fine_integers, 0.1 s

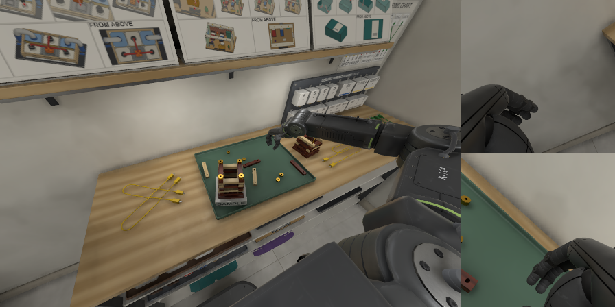R 528 -432 100, 0 0 -100, 100 -5 0, 21, tips 12 23 104, 20 56 105, 6 56 105, -8 33 56, -18 33 50. L 401 519 204, 0 0 -100, -97 -26 0, 81, tips 13 10 103, 18 -89 104, 3 -90 105, -11 -90 102, -24 -88 86. Base. Head -25 44. Camera 127 -35 562, 65 -30 -69, -42 -91 0
52754,-43161,9955,22793,21580,-65,2117,1202,2251,10422,2017,5644,10522,564,5611,10496,-840,3341,5575,-1803,3250,4969,40136,51941,20363,-24887,19143,-2,8060,1270,1035,10330,1772,-8905,10425,334,-8954,10525,-1053,-9012,10210,-2364,-8788,8573,0,0,0,-4355,7665

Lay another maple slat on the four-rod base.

51890,-40712,9191,20436,23871,56,2141,1213,2232,10425,2016,5649,10520,563,5541,10497,-845,3334,5577,-1734,3256,4905,40133,51939,20367,-24896,19150,-11,8060,1265,1035,10330,1775,-8905,10425,334,-8954,10525,-1056,-9012,10210,-2366,-8788,8574,-11,-11,-4,-4349,7665
